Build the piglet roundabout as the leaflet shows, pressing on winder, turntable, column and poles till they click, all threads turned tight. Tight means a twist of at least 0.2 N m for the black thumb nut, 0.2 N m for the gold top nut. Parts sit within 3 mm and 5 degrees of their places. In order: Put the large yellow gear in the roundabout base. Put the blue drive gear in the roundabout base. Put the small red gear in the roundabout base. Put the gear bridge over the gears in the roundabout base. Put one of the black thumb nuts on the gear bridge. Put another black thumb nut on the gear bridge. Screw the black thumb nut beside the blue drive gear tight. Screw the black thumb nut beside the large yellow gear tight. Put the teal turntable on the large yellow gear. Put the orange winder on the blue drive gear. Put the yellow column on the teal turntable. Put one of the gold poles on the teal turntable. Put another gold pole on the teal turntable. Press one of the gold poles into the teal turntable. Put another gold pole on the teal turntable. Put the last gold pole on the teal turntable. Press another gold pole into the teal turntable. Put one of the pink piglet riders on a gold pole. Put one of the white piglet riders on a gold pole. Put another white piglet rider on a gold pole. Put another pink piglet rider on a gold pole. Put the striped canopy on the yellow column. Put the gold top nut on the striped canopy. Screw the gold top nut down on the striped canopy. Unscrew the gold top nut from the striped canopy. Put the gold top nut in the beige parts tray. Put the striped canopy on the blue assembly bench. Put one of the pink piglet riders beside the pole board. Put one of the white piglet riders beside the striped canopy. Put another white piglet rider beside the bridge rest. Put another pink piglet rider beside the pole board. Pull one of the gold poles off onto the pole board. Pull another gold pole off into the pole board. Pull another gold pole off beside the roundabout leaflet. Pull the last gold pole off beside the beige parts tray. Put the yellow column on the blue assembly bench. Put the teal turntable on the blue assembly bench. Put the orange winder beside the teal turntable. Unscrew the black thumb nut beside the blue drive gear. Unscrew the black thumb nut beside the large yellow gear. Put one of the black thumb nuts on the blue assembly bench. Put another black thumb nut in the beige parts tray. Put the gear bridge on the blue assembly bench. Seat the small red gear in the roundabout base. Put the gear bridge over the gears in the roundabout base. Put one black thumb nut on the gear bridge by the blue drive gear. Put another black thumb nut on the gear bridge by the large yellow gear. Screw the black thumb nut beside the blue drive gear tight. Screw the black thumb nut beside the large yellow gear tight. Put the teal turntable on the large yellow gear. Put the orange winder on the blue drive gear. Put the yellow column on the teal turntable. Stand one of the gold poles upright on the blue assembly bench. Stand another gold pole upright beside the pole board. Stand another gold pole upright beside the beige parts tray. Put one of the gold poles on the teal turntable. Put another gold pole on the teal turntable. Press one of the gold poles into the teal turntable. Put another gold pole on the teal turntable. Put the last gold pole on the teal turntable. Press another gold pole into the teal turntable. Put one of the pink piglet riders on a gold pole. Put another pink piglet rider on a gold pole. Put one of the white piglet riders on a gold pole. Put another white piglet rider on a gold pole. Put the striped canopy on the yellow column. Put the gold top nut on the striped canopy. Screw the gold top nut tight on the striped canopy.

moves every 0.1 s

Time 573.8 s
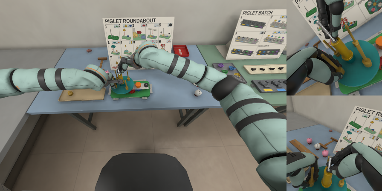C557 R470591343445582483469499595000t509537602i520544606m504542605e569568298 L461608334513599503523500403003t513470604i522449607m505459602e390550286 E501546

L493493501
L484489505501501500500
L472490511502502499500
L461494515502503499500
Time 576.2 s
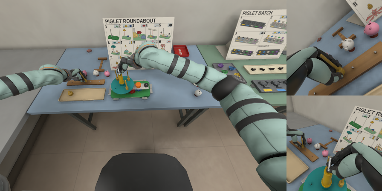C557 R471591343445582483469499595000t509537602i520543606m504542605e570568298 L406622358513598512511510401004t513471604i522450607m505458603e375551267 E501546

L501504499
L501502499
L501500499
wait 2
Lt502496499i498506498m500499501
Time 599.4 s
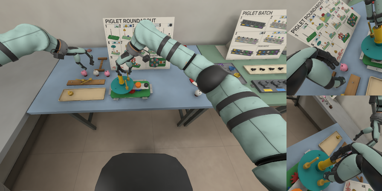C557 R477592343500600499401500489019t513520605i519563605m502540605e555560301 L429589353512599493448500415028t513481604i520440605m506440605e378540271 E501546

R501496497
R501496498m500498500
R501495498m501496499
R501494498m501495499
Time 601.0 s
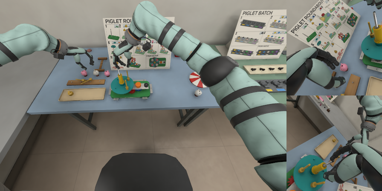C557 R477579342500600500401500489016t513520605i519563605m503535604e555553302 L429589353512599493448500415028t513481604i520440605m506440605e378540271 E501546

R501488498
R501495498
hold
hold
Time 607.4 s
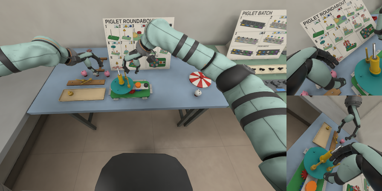C557 R486587342498600493404500527028t512519604i520560605m506559605e570559301 L446588346539592500488505401034t513484604i520437605m506437605e376537268 E501546

R494503519497517501500 L521497489498485490500e502504504
R487504520498517501500 L522498489498485490500
R483504522498517502500 L522498490499484490500
R482503521498516502500 L521497490499484490500
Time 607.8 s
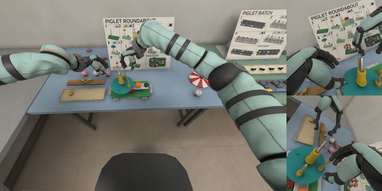C557 R480589351494599489414500551028t512519604i520560605m506559605e563558302 L455587342551585509512503401034t513484604i520437605m506437605e377539269 E501546

R486506515499512501500 L520501491499487492500
R490508509500508501500 L517505494499491495500
R495505503 L511503497500496497500
R499501500501502500500 L504500499500499499500
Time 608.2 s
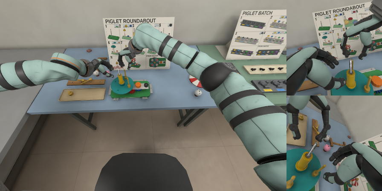C557 R476592355492599489419500559028t512519604i520560605m506559605e557558302 L461589340556582514523500403034t513484604i520437605m506437605e379543273 E501546

hold
hold
hold
hold
L502499499
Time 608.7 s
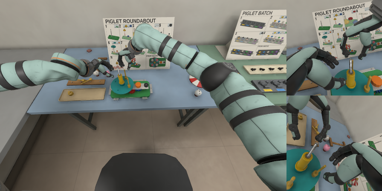C557 R476592355492599489420500560028t512519604i520560605m506559605e557558302 L461589340556582514523500403034t513484604i520437605m506437605e379543273 E501546

L503499500
hold
hold
hold
R500507497 L507505499
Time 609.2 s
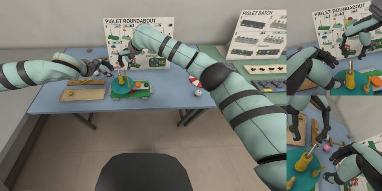C557 R476592355492599489420500560028t512519604i520560605m506559605e557558302 L462589340556582514523500403034t513484604i520437605m506437605e379544273 E501546

R500517496499499500500 L514512499
R500522496 L516516500
R499523496500500500500 L514517502
R499523496 L511514502
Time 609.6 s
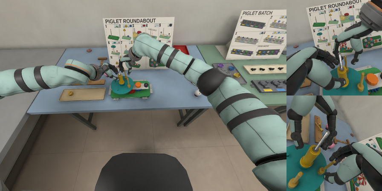C557 R475602354492599488419500559028t512519604i520560605m506559605e556563301 L467596341556582513523500403034t513484604i520437605m506437605e383550278 E501546

R499521496 L508509500
R499516496 L505503499
R500511497
R501505497
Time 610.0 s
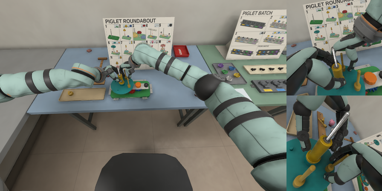C557 R474610353492599488419500559028t512519604i520560605m506559605e555568299 L469599342556582514523500403034t513484604i520437605m506437605e384553279 E501546

R501500498
hold
hold
R501499499502500499500t501502501i500498501m500497500 Lt500498500i500503500m500502500
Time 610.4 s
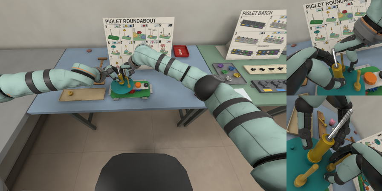C557 R474611353492599488419500559028t512519604i520560605m506559605e555568299 L469599342556582514523500403034t513484604i520437605m506437605e384553279 E501546

R500499499503501498500t501503500i499499500m500498499 Lt500495500m500501500
R501498499502501499500t502515497i499493499m499492498 Lt501484497i499508499m500507499
R501498499501500500500t503528490i498486496m499486495 Lt500498500i500502500m500501500
Rt503528489i498486496m499486495 Lt500503501i500499500m500501501
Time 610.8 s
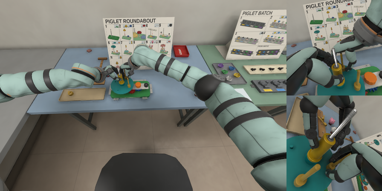C557 R474611353494599492420500560010t514531602i519554604m505552604e555568299 L469599342556582514523500403019t513474603i519443605m506441604e384553279 E501546

Rt499490502i501503501m501505502 Lt500507501m500499501
Rt499488503i501505501m501506502
Rt499486503i501505501m501507502
Rt499493502i500502501m500503501
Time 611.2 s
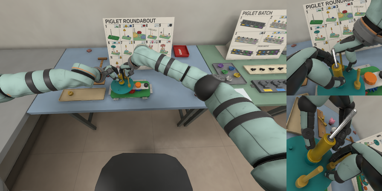C557 R474611353493599492420500560023t513522605i520557605m506557605e555568299 L469599342556582514523500403028t513481604i520440605m506440605e384553279 E501546

Rt500502500m500501500 Lt500499500m500501500
Rt500510499i500494500m500495500 Lt500495500i500505500m500505500
Ri500493500 Lm500505500
Ri500493500m500495500 Lt500496500i500505500m500505500
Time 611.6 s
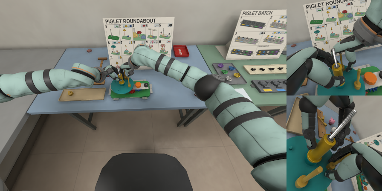C557 R474611353493599492420500560015t512526605i520554606m506554605e555568299 L469599342556582514523500403022t513478604i520443605m506444605e384553279 E501546

Rt500505500i500493500m500495500 Lt500496500i500505500m500506500
Rt500499500i500498499m500495500 Li500505500m500501500
Rm500495500 Lt500497500i500501500
Rt501508497i499494498m500497498 Lt500494499i499504499m499505498
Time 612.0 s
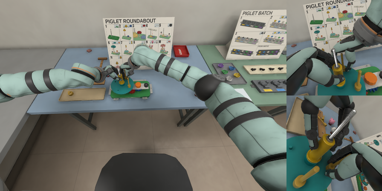C557 R474611353493599492420500560012t512526605i520550606m506550606e555568299 L469599342556582514523500403018t513476605i520446606m506445606e384553279 E501546

Rt502521493i498489497m499494497 Lt501484495i499509497m499511496
Rt503529487i497485495m499490494 Lt502482493i498511496m499512495
Rt502521492i497488496m499493496
Rm500492496 L501499499t502482493i498511496m500512495
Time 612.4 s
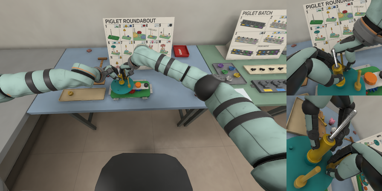C557 R474611353493599492420500560007t512529604i520549606m505550605e555568299 L469599342556582514523500403014t513474604i520447605m505446605e384553279 E501546

R501497499 L501500499t503480493i499512496m500513495
R501496499t503523490i497486494m500490495 L502501498t503477491i499513495m500514494
R501494499 L502502498t503476490i498514495m499514494
R502491499t504526488i497484493m499489494 Lt504474489i497514495m498515493
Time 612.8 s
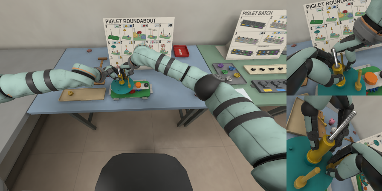C557 R474610353494599491420500560008t512529604i519549606m505550605e556568299 L469599342556582514523501403014t513474604i521448605m506447605e384553279 E501546

R502490499t504527487m499488494 L503502498
R502489499 L503503499
R502488500 L502503498
L502503498499500501500
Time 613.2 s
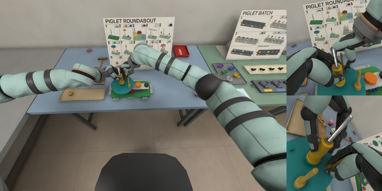C557 R474609353494599491420500560007t512530604i519549606m505550605e556567300 L470599342556582514523501403014t513474604i520448605m504447605e384553279 E501546

R501491500
hold
hold
hold
Rt503522490i499487494m500489494 L501502498t503478492i498512496m501513495
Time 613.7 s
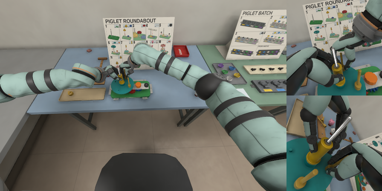C557 R474609353494599491420500560007t512530604i519549606m505550605e556567300 L470599342556582514523501403014t513474604i520448605m504447605e385553279 E501546

Rt503519492i499488495m500491495 L501501498t503481493i498511497m501511496
Rt502517494i499490496m500492496 L501499498t502483494i498510497
Rt502515494i498492497 L502498498t502485495i498509497m500510496
Rt502514495m500493497 Lt501486496m499509497
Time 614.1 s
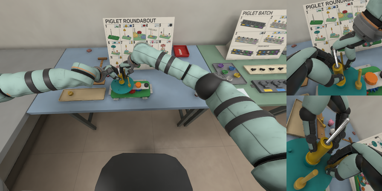C557 R474608353493599491420500560007t513530604i521548605m505550605e556567300 L469599342556582513523500403014t513474604i520447606m506447606e384552279 E501546

Rt502513495m500494497 Lt501487496i498509497
Li498508497m499508497
Lt501487496
Rt501509497i498494498m500495498
R501496499t500503499i499498499m500498499 Lt501488497i499508498
R501497499t500499500i500501500m500501500
Rt500499500i500501500
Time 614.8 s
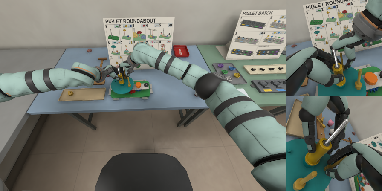C557 R474608353493599492420500560009t513528604i521549606m506551606e556566300 L469599342555582513523500403015t513474604i520447606m505447606e384553279 E501546

Rt500499500i500502500m500502500
R501499498t500497500i500504500m500504500
R501500498500499500500t500493500i500509500m500507500
R501502498500496500500i499507500m500505500
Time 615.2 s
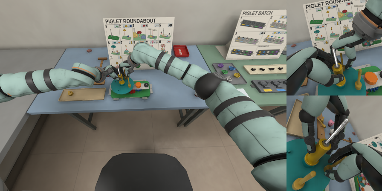C557 R474608353494599491419500558019t513524604i521555606m506556605e555566300 L469599342556582513523500403015t513474604i520447606m505447606e384553279 E501546

R501504498500494500500
R500505498500496500500
R500505499
hold
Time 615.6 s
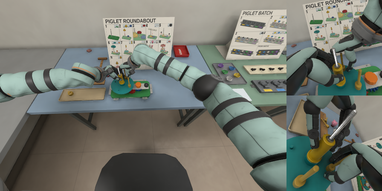C557 R474611353494599491416500554023t513521604i520558606m506557605e554568299 L469599342556582513523500403015t513474604i520447606m505447606e384553279 E501546

hold
R502499498
R502499498501500499500
R502499498
R502499498500500500500
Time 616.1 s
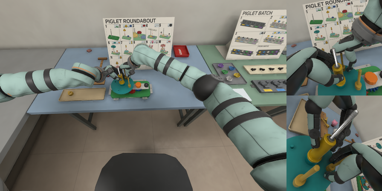C557 R474611353495600492416500554024t513521604i520558606m506558605e554568299 L469599342556582513523500403015t512474604i521447606m505447606e384553279 E501546

hold
hold
Rt500505500i500494500m500495500
Lt503489496i498508497
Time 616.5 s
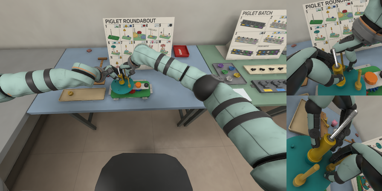C557 R474611353494599492416500554023t513522604i520557606m506557605e554568299 L469599342556582513523500403015t512474604i521447606m505447606e384553279 E501546

Ri500493499m500495500
Rt500504500i500493499m500495500
Rt500499500i500494500m500495500
Rt500498500m500495500
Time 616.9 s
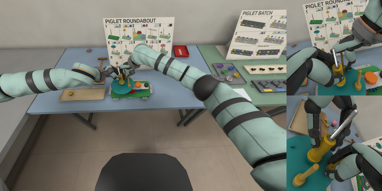C557 R474611353494599492416500554012t513525605i520549605m506552605e554568299 L469599342555582513523500403015t513474604i520447605m505447606e384553279 E501546

Ri500501500m500495500
Rm500495500
Rt500502500i500497500m500499500
Rt501512497i499492498m499496498
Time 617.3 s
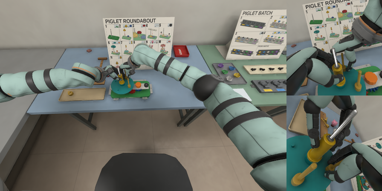C557 R474611353494600492416500554013t513523605i520549606m506548606e554568299 L469599342556582513523500403015t513475604i520447605m505447606e384553279 E501546

Rt502522492i497487495m499492495
Rt503527489i497487494m499488493
hold
Ri497487495m499488494
